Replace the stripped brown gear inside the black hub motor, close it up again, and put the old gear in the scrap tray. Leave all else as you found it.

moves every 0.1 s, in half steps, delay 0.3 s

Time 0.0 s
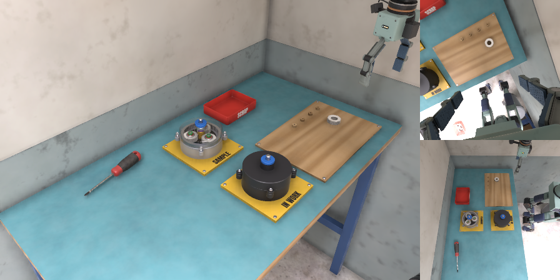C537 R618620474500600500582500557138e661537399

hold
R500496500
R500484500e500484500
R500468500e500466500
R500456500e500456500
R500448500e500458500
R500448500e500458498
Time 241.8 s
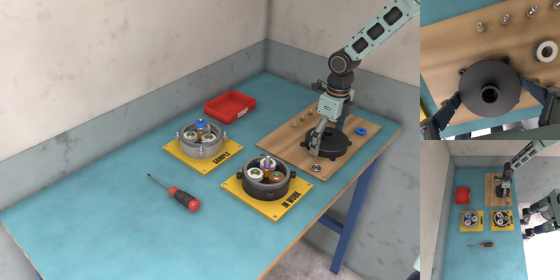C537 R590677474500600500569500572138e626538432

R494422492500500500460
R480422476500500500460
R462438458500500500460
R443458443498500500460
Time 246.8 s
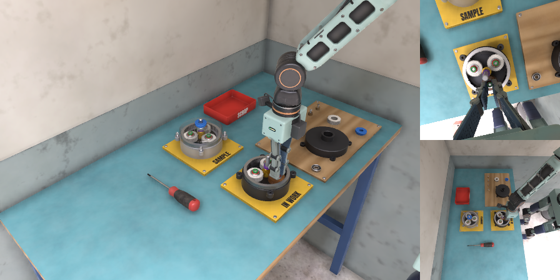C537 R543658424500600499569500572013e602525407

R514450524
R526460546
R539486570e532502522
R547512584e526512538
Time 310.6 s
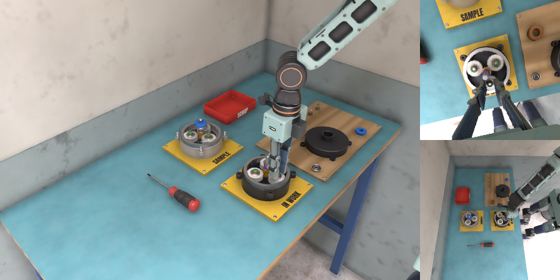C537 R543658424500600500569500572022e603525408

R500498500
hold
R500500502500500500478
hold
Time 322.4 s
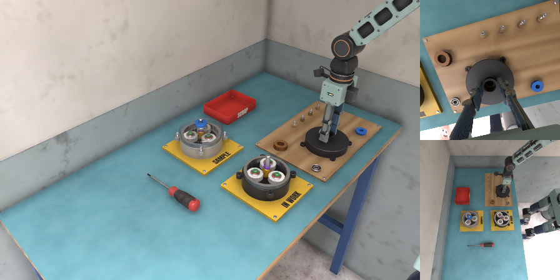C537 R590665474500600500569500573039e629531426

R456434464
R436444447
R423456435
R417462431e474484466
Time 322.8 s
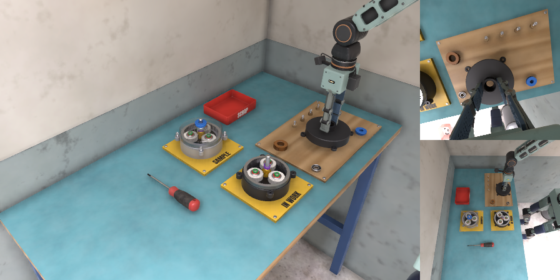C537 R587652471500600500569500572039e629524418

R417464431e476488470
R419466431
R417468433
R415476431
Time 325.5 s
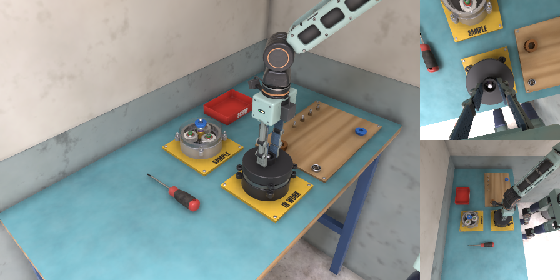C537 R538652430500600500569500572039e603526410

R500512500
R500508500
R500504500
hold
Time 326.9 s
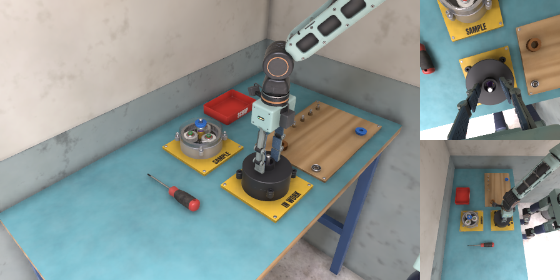C537 R537656430500600500570500572055e601528411

R502476500
R508460502
R520450508500500500486
R546460518
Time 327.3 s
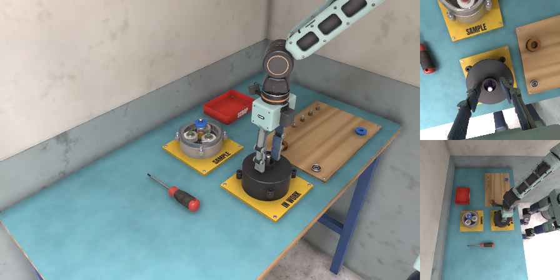C537 R538653430500600500570500572055e602527410

R574480527
R590504533
R594524535
R592544537e538502518
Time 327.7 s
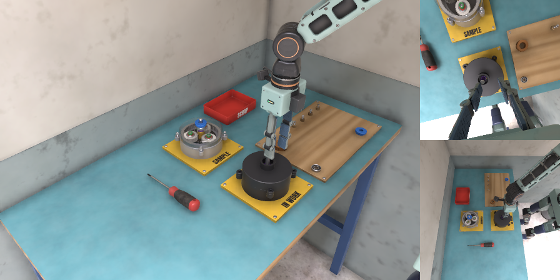C537 R547645433500600500570500572041e611521406

R584558533e528512532
R572572527
R560576523
R540562516
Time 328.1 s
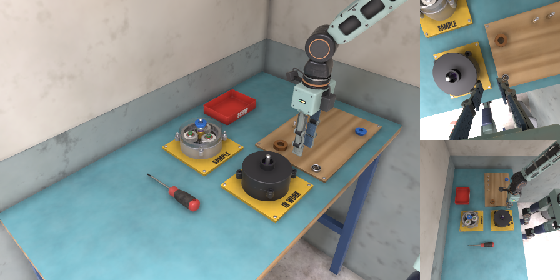C537 R566654441499600500570500572041e619520409

R522538508500498500500
R508518502
hold
R500500500
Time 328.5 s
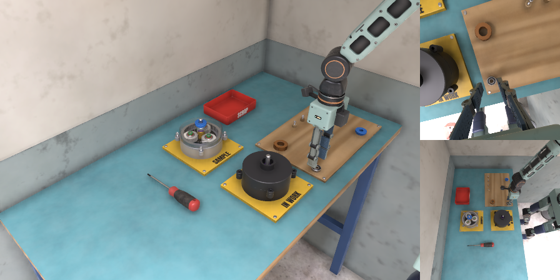C537 R576667444499600499569501572041e619525417

hold
hold
hold
hold
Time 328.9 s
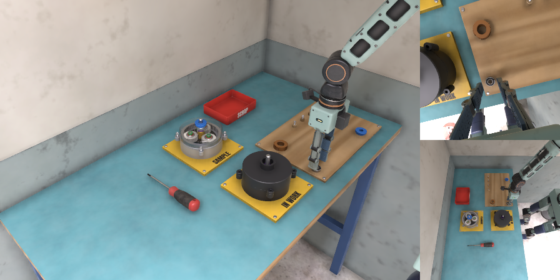C537 R576668444500600500569501572041e619526417

R500506502
R500512502
R500520502
R500524502
R500518500
R500510500
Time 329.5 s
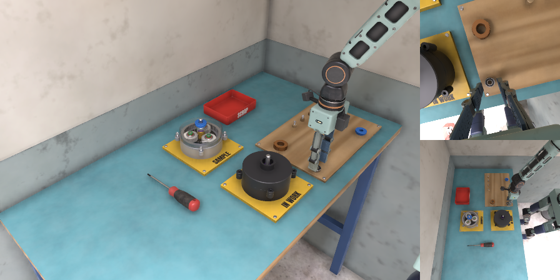C537 R576670445500600500569501572041e618527418

R500504500
hold
hold
R500500500500500500460
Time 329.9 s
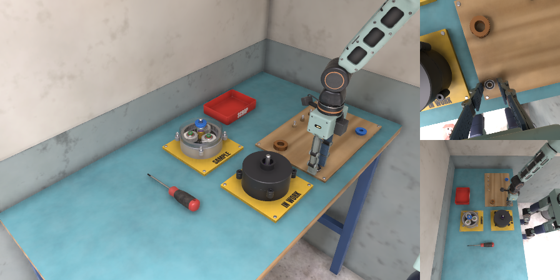C537 R576673445500600500569501572041e617528420

hold
hold
hold
hold
hold
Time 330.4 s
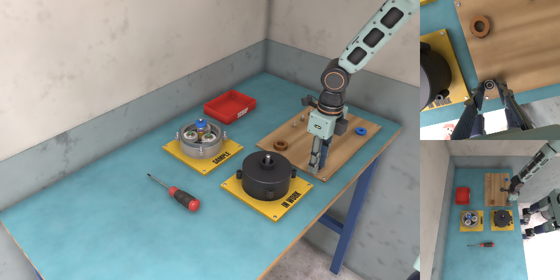C537 R576673445500600500569501572028e617528420

hold
hold
R500494500
R498482500
R492462496
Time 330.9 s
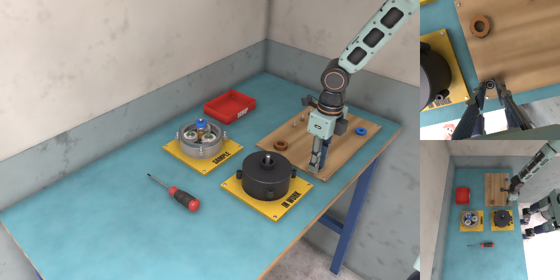C537 R576673445500600500569501572027e617528420

R484442492
R468428486
R450422480
R432426475
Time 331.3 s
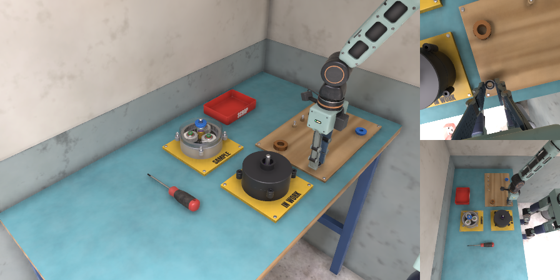C537 R574665444500600500569500572027e619524415

R424436471
R414448467
R410462465
R410480465
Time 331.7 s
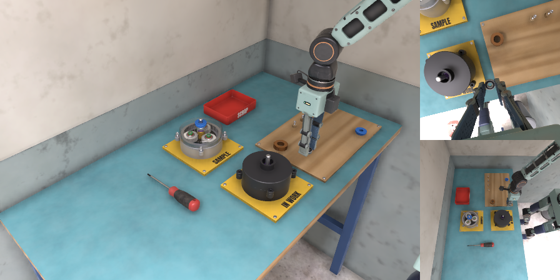C537 R561649439500600500569500572027e617519407

R418496467e458520512
R440504477
R464506488
R484504494
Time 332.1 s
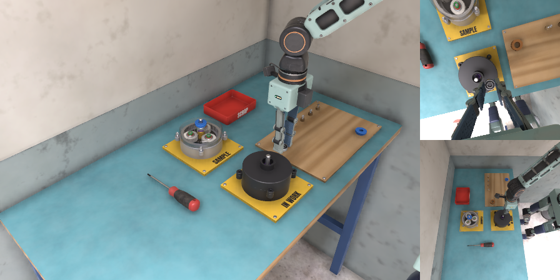C537 R542644431501600500569500572027e608522407

hold
hold
hold
hold
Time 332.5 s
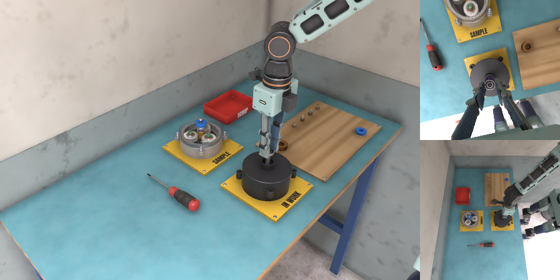C537 R537645430500600500569500572027e606524407

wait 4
R500504500
R500506500
R500510500
R500512500
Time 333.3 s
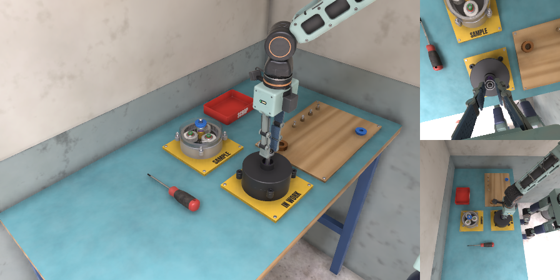C537 R538645430500600500569500572027e606524408

R500512500
R500508500
hold
hold
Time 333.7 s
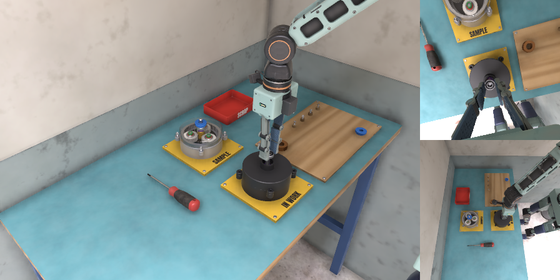C537 R538648430500600500569500572027e605525408

R500504500500500500510
R500504500500500500508
hold
hold
R500498500
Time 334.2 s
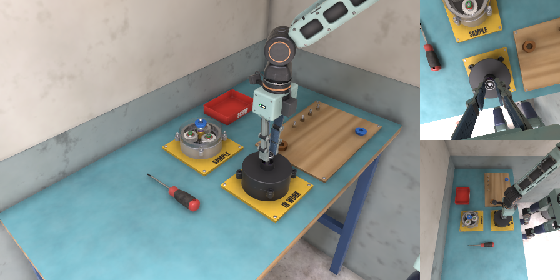C537 R538648430500600500569500572031e604525409

hold
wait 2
R500496500
R500494500
R500490500
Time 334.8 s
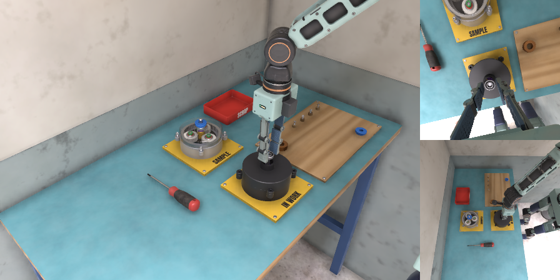C537 R538648430500600500569500572035e604525408

R500490502
R500490502
R500492500
hold
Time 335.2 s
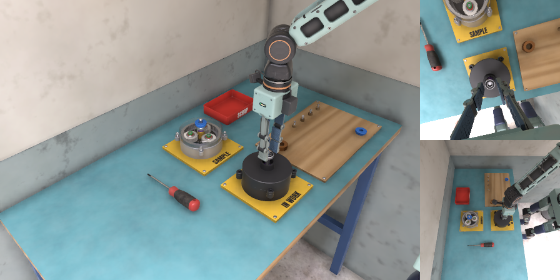C537 R537646430500600500569500572035e605524408

hold
R500500500500500500480
hold
hold
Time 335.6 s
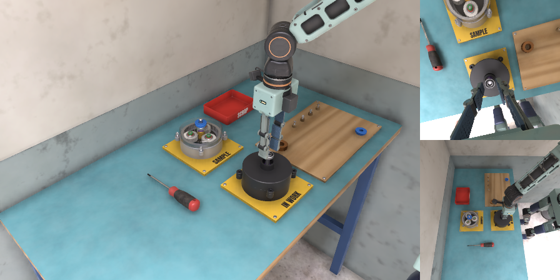C537 R537645430500600500569500572035e606524407

hold
hold
R500504500
R500508500
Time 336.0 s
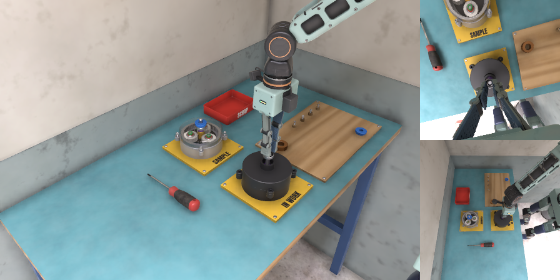C537 R538645430500600500569500572015e606524407

R500514500
R500518500
R502522500
R502530500
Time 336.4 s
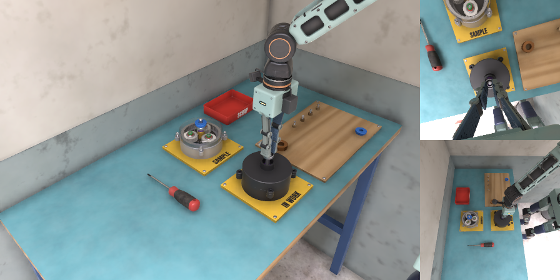C537 R537647430500600500569500572015e605524408

R502536500
R502536500
R502534500
R502532500
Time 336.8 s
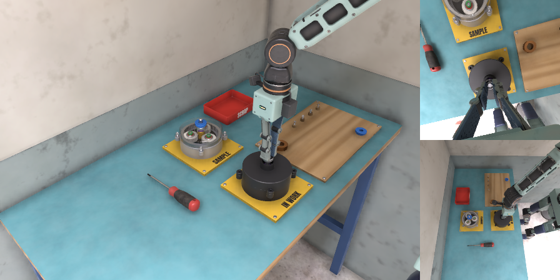C537 R537650430499600500569500572015e603525409

R500528500
hold
R502524500
R502518500
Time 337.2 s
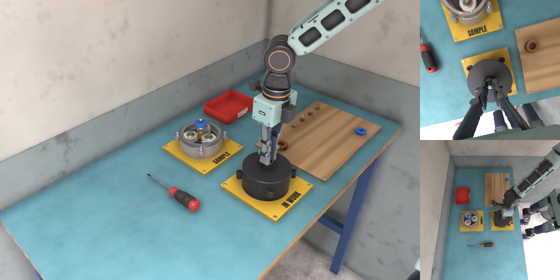C537 R537652430499600500569500572015e602527410

R502512500
R502506500
hold
hold
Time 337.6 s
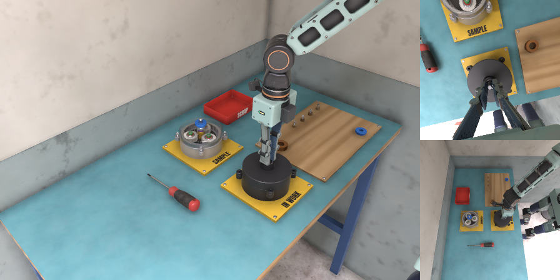C537 R537652430500600500569500572015e602527410

R500498498
R502490500
R502472502500502500500
R504460508500504500507
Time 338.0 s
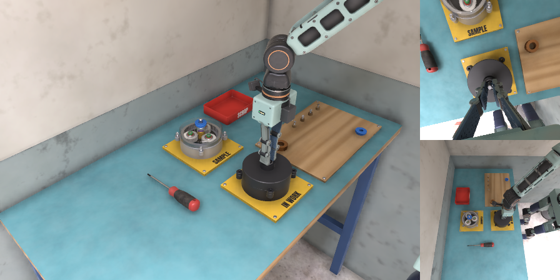C537 R538652430500600500569500572015e603526410

R512464528500510500500
R524478550500516500500
R537494574500524500500e522506522
R541504586500528500500
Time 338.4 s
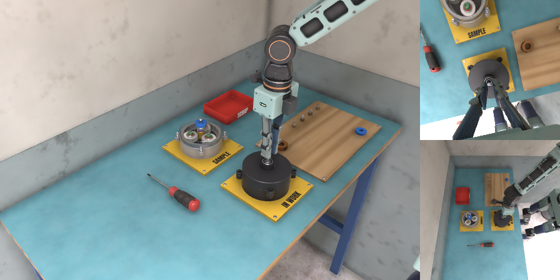C537 R539645432500600500572500570022e606524408

R545512592500530500500
R543518590500530500500
R543524590500532500500
R545528592500532500500
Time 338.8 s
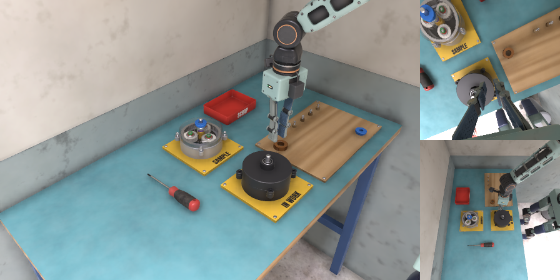C537 R547646450500600500584500554022e610526413

R545530592502530500500
R545534592502530500500
R541538588502530500500e508540546
R541542584502528500500
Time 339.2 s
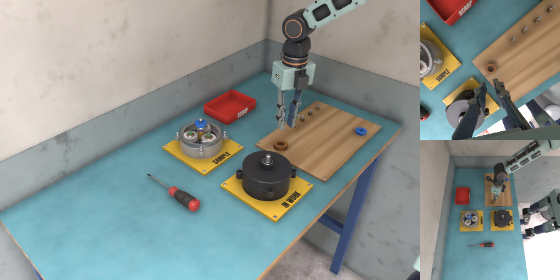C537 R557651470500600499595500533022e612532422

R539542578502526500500
R537540574502524500500
R524530554502518500500
R516520534502512500500
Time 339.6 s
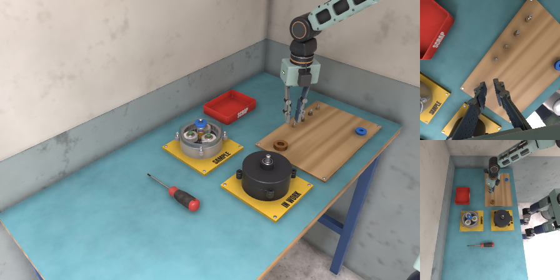C537 R566660488500600499599500512022e613541432

R506508514
R502502504
R500500500500500500500
hold
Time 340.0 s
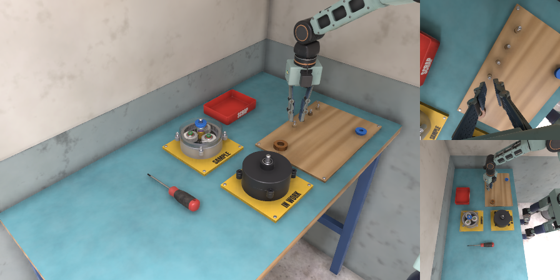C537 R570665497500600500600500502022e613547436

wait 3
R500506500
R500510502
R500518502
R500522500
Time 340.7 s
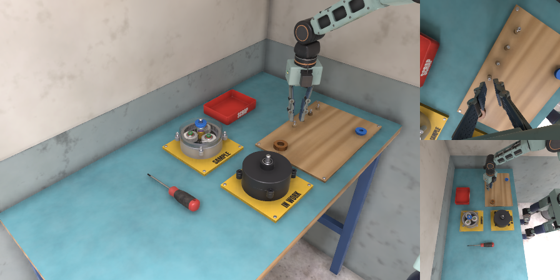C537 R570665497500600500600500502022e613547436

R500518500
R500510502
hold
R500502500
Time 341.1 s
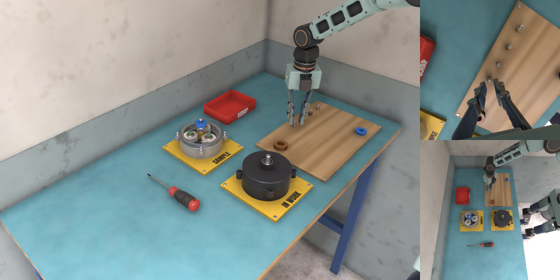C537 R570669497500600500600500502022e612549437

R500500498500500500478
hold
R500500500
hold
